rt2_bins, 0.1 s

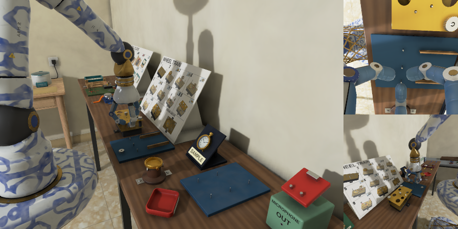R 372 154 948, 0 0 -100, 89 -45 0, 20, tips 0 -18 133, 16 9 132, -16 9 133. Base. Camera 189 -604 1303, 39 84 -38, 90 -43 -1

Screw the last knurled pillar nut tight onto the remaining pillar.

0 125 124 128 128 128 156 219 128 128 128 128 128 128 128 128 128 128 128 128
